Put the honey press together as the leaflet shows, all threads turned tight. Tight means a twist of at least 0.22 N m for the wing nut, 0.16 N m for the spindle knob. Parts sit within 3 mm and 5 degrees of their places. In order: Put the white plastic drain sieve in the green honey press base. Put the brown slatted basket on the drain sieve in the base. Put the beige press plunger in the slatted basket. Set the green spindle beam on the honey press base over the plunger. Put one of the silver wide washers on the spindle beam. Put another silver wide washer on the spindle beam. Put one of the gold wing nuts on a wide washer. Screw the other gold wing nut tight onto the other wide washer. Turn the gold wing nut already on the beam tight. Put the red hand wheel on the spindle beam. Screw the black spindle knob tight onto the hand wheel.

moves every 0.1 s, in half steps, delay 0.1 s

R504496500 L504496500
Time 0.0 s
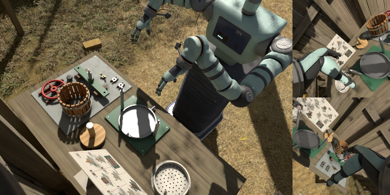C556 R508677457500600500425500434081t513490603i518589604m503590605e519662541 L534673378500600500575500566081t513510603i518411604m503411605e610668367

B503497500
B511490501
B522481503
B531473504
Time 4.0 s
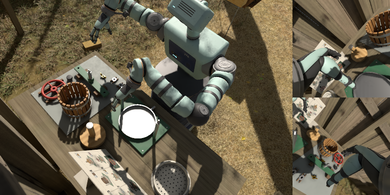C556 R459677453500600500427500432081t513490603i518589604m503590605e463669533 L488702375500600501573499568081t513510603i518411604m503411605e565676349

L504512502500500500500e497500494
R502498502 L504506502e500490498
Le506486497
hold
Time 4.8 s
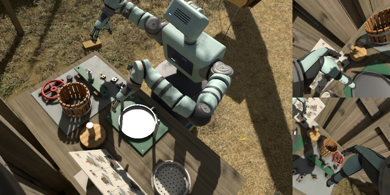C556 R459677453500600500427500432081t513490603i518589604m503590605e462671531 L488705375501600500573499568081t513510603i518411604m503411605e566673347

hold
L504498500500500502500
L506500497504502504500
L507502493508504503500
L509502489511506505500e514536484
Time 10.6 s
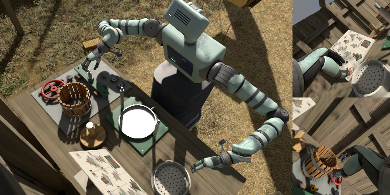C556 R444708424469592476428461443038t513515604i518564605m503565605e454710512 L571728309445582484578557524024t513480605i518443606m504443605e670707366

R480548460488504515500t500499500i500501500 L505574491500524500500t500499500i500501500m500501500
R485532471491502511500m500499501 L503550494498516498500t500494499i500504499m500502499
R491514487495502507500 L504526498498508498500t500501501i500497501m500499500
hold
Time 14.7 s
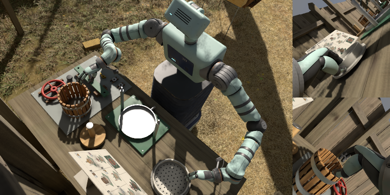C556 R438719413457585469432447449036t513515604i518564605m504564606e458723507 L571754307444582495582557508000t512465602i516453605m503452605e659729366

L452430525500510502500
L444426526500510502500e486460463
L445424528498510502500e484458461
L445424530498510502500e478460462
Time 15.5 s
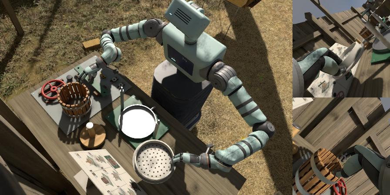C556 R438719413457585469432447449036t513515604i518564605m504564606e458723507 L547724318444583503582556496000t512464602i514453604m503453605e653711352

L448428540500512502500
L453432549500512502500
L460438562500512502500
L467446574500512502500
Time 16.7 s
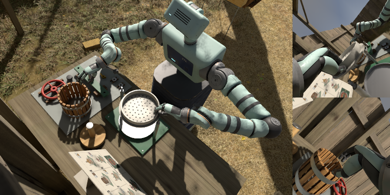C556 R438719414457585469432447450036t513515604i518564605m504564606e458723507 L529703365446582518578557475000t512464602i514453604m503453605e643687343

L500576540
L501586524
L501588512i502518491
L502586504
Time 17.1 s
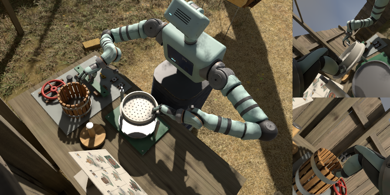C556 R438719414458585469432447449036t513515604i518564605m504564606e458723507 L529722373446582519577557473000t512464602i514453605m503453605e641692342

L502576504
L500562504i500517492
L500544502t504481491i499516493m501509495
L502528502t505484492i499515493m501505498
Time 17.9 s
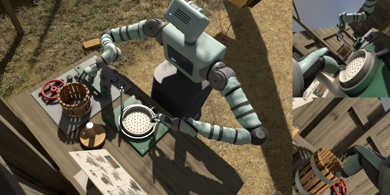C556 R438719414457585469432447450036t513515604i518564605m504564606e458723507 L529741373446582519577558473000t512464604i518455606m503455606e641708344

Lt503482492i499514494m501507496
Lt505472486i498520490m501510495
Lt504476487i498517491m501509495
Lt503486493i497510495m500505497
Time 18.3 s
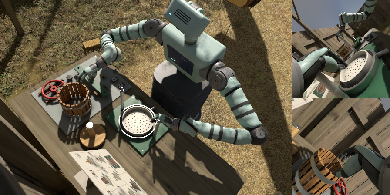C556 R438719414458585469432447450036t513515604i518564605m504564606e458723507 L529741373446582519577557473000t512458603i519460604m505457605e641708344

Lt501496498i499503499m498502499
R500504502 L500490502500498500500t501499499i501500500m498501500
R498520502 L502476500500494496500t500511501i501490502m498490501
R498534500 L504458496501490490500t500521501i502479502m499483502
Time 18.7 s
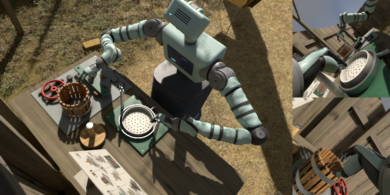C556 R438721414457585469432447450036t513515604i518564605m504564606e459723507 L529740373446582518578557474000t511460602i519459605m503457605e641708344

R498546500 L505438487503482486500t500526501i501475502m499473502
R498554502500498500500 L504424483502474482500t500524501i500483500m500482500
R500554502 L506420481502470480500i499489499
R502548502e511516509 L506422481502470480500i498495498
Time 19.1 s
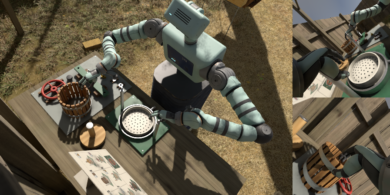C556 R437732413458585469432447449036t513515604i518564605m504564606e461728510 L530726369454588511587547488039t511485604i520436607m502433607e641700343

R502534502e507510507 L506426479502472480500t501503500i498497499m501500499
R500520502 L506432479504472479500
L506440479504472479500t501499501i499500500
R502500502 L509442471502472480500
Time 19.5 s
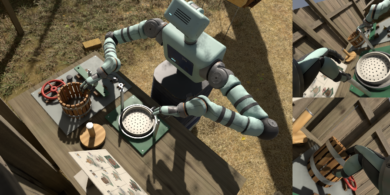C556 R437739413458585468432447449036t513515604i518564605m504564606e463731512 L531711364468594504594532509046t512490604i518432606m503432605e638687341

L514440456502472480500
L516446444502472480500
L518462438500472478500
L519478434500472478500
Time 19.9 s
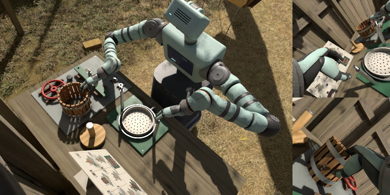C556 R437739413458585468432447449036t513515604i518564605m504564606e463731512 L535700353483598501594516530044t512489605i518432606m503432605e635678341

L521488429502472480500
L519492434500476482500
L515494450499482486500
L509498471499490492500
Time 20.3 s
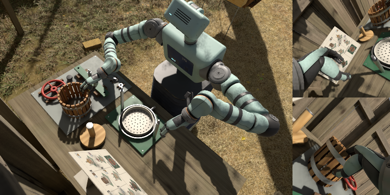C556 R437739413458585468432447449036t513515604i518564605m504564606e463731512 L539697338497600500588502548044t512489605i518432606m503432605e632676340

L505498489500496496500
hold
L502498502
hold
Rt500505500i500495500m500494500
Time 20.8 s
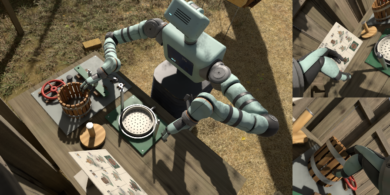C556 R437739413458585468432447449036t513515604i518564605m504564606e463731512 L540697335500600500586500551044t512489605i518432606m503432605e631676340

R500498502
R500500502m500494500
Rt500504500i500501500m500494499
Rt500503500i500501500m500494500
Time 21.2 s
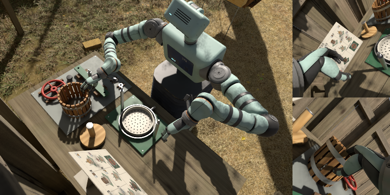C556 R437739413458585468432447449027t513520604i518560605m504557606e463731512 L540697335500600500586500551044t512489605i518432606m503432605e631676340

R502500502t500503500m500495500
Rt500504500m500495500
Rm500495500
Rt499504500m500495500
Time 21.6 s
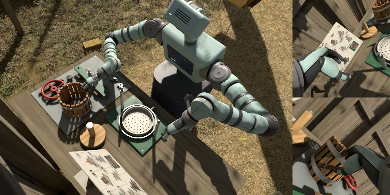C556 R437740413458585468432447449021t513523604i518562605m504551605e463731512 L540698335500600500586500551044t512489605i518432606m503432605e631676340

Rt499503500m500500499
Rt500503499i500497500m500498499
Rt501512496i500491498m500495497
Rt502521492i499485496m500492497
Rt503523491i499484496m500491496
R500490502i500488497m501491496
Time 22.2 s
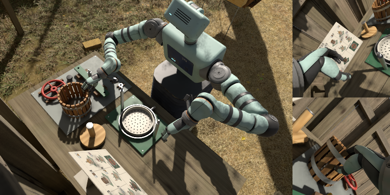C556 R437740413458585469432448449014t513527604i518557604m503549605e463731512 L540698335500600500586500551044t512489605i518432606m503432605e631676340

R500472500t503523491i500493499
R506450497498496502500t503523490i500496499
R517438492496488502500i500497500m500491495
R529430487496478504500e480460498
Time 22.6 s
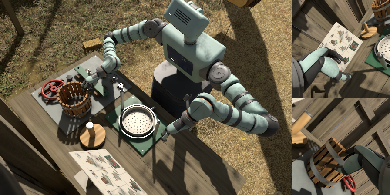C556 R438735413459586469432449448010t513528604i517552603m504548605e462729511 L540698335500600500586500551044t512489605i518432606m503432605e631676340

R538414482498468504500
R544408477498464502500t502520492i500494499m500490495
R543410473498464500500
R543412473498462500500
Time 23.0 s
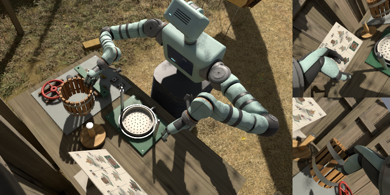C556 R445719408466585460445448434009t514530603i518553604m504548605e457718510 L540697336500600500586500551044t512489605i518432606m503432605e631676340

R544410475496462502500
R546414477496462502500
R546420479496462500500
R548428481496462500500
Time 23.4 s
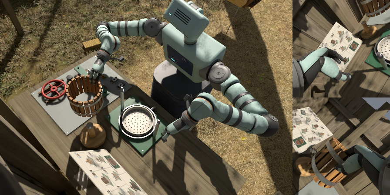C556 R457699401481586452469448420009t514529603i518552604m504548605e452704505 L540698335500600500586500551044t512489605i518432606m503432605e631676340

R553440484496462500500
R561450488496462500500
R575456490496462500500
R586468495496462500500
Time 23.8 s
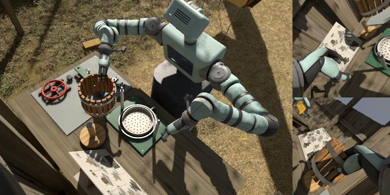C556 R467689398494586449490448415009t514529603i518552604m504548605e451700501 L540698335500600500586500551044t512489605i518432606m503432605e631676340

R591484501496462500500
R589500503496462498500
R579516504496462498500
R567536503498468498500
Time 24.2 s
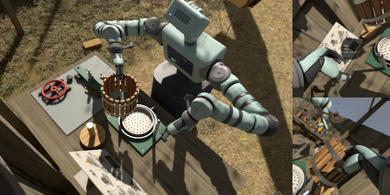C556 R487686397509585448514448416009t514529603i518552604m504548605e451699495 L540698335500600500586500551044t512489605i518432606m503432605e631676340

R557558504498478498500
R547576505498486498500t501520491i499496498m500490493
R531592505e523586510
R515594505
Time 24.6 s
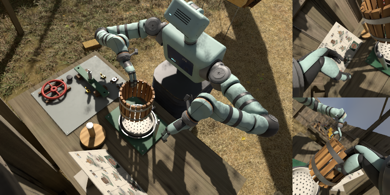C556 R500700397518585451529448420009t514529603i518552604m503548605e453710493 L540698335500600500586500551044t512489605i518432606m503432605e631676340

R504588504
R500572504
R502548504
R502524504
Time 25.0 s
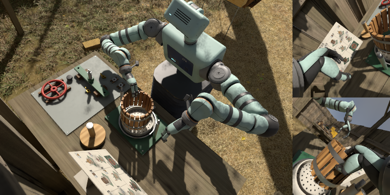C556 R502720398519585451529448420008t513530603i517553603m502547605e459726498 L540698335500600500586500551044t512489605i518432606m503432605e631676340

R500506502
hold
hold
hold
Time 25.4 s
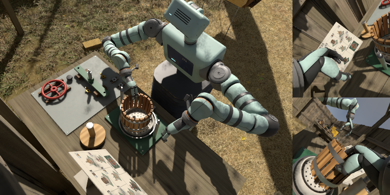C556 R502724397519585451529448420008t513530603i517553603m502547604e460728499 L540698335500600500586500551044t512489605i518432606m503432605e631676340

R502494504496500500500
Rt500519492i501495499m502489494
hold
R502492504496500498500
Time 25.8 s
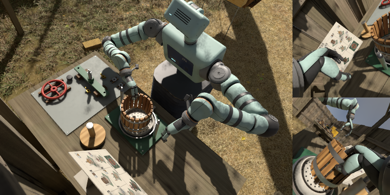C556 R502724398518585451530448420008t513530603i517553603m502547604e460728499 L540698335500600500586500551044t512489605i518432606m503432605e631676340

hold
hold
R500494502496500500500
hold
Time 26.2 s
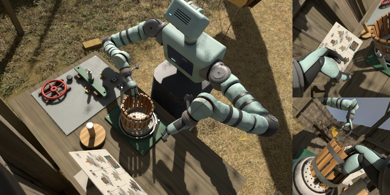C556 R502724398519585451529447420008t513530603i518553603m502548605e460729499 L540698335500600500586500551044t512489605i518432606m503432605e631676340

R502490502498500500500
R504486502502500500500
R508484499506500501500
R510484499510500501500
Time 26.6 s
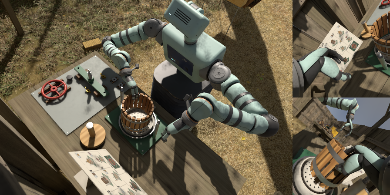C556 R502723397518586452530448420008t513530603i518553603m502548605e460727498 L540698335500600500586500551044t512489605i518432606m503432605e631676340

R512486499512500501500
R512486497512500501500
R510486497512500501500
R508488499510500501500m502488493
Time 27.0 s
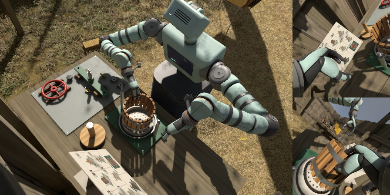C556 R504722397517591461530458415008t513530603i518553603m502548605e457721492 L540698335500600500586500551044t512489605i518432606m503432605e631676340

R506490501504500502500
R504490502502500502500
hold
hold
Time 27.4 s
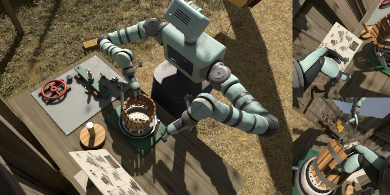C556 R505721396516593468531464412008t512530603i518553603m500547604e456717488 L540698335500600500586500551044t512489605i518432606m503432605e631676340

hold
Ri499495499m504488492
hold
hold
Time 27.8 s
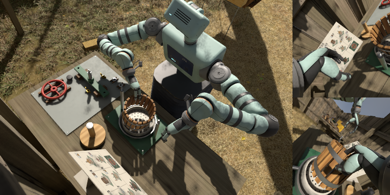C556 R505721396516593468531465412008t513530603i517553603m502547604e456716488 L540698335500600500586500551044t512489605i518432606m503432605e631676340

R504494504501500494500
R506494503503502490500t499519492m501488493
R504502502501502494500
R504510500
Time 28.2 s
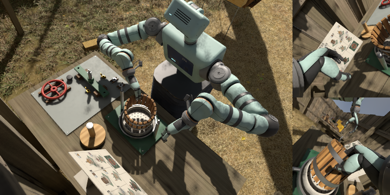C556 R506721396520594471528466410008t513529603i517553603m504547604e456717488 L540698335500600500586500551044t512489605i518432606m503432605e631676340

R502508498
R501504494
R501504494
R502504496
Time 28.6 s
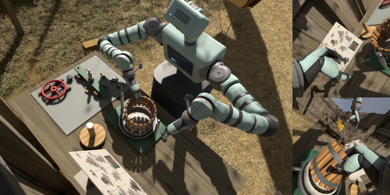C556 R506724395520594471528466410009t513529603i517553603m504547605e456718487 L540698335500600500586500551044t512489605i518432606m503432605e631676340

R502506502494500499500e510524503
R501512506490500499500e514534515
R501512512486500499500e513534525
R500512516484500500500e515536531
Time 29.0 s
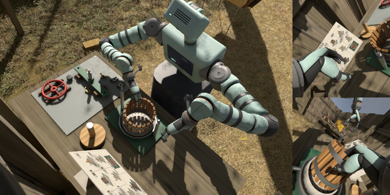C556 R506727394520593469528464411008t513529603i517553603m504547604e458723489 L540698335500600500586500551044t512489605i518432606m503432605e631676340

R498512518484500498500e520536534
R500510518486500497500e517530532
R499510514490500497500e515524527
R499512510492498497500e514522521
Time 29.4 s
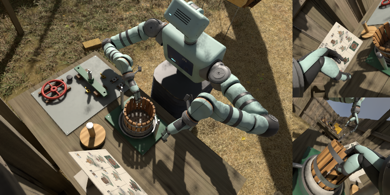C556 R506731397521589460528455415008t513529603i517553603m504547604e461730496 L540697335500600500586500551044t512489605i518432606m503432605e631676340

R499510508492498497500
R499508506492500497500
R498504504
R500502504496500498500t498519492i500496500
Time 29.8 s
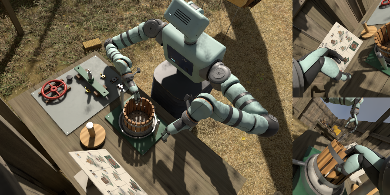C556 R505734398523587456527451417008t513529603i517553603m504547604e464734500 L540698335500600500586500551044t512489605i518432606m503432605e631676340

R500498504496500498500
R500496504
hold
hold
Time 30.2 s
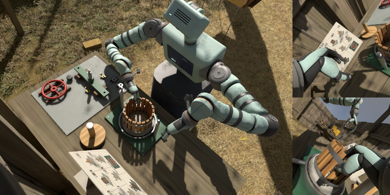C556 R505735399524586455527449418009t513529603i517553604m504547604e464735502 L540698335500600500586500551044t512489605i518432606m503432605e631676340

hold
hold
R502494502
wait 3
R502496502500500500500t499510497i500498500m500494497
Rt500501500i500500501m500499500
Rt500499500i500501500m500501500
R502492502t500499500i500501500m500502500
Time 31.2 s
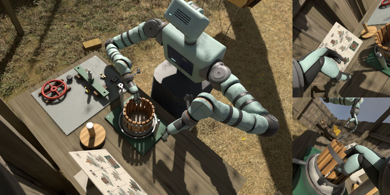C556 R505735399524586455527450418010t513528604i517554605m504548605e464735501 L540698335500600500586500551044t512489605i518432606m503432605e631676340

R502474502t500499499i500502499m500502499
R500454502t500498500i500503500m500503500
R500440502t500491500i500510500m500512500
R500434502t500484501i500515501m500516501
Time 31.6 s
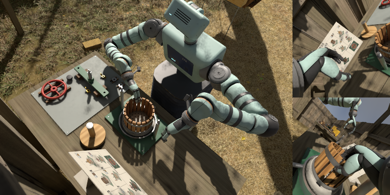C556 R505730399524586455527450418015t513526603i517556604m504550604e462732500 L540698335500600500586500551044t512489605i518432606m503432605e631676340

R489436493504506500500t500484501i500515501
R474442481508512501500i501509500m500512500
R456444466512518503500i501502500
R441446456518524502500i500499500
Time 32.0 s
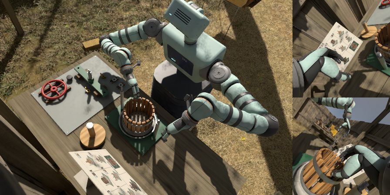C556 R502717396521588457523452415047t513510605i517572605m504566605e457720494 L540698335500600500586500551044t512489605i518432606m503432605e631676340

R432456449520528502500i500498500e488440445
R430468447518530502500i500499500
R428482445518530502500
R426496445521528504500
